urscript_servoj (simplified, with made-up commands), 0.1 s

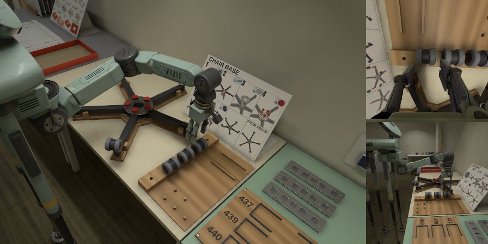R joints -3 105 82 86 75 101 2, 631 -357 117, -1 5 -100, -100 -3 1, 58. Torso joints 533. Base. Camera 38 -827 828, 55 51 -66, 71 -70 6
servoj([-0.0475, 1.8401, 1.4368, 1.5066, 1.3036, 1.7689, 0.0423])
rq_move(131)
set_torso([0.533])
set_base([0.000, 0.000, 0.0000])

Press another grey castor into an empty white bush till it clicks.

servoj([-0.0440, 1.8416, 1.4397, 1.4991, 1.3070, 1.7591, 0.0773])
set_base([0.000, 0.000, 0.0001])
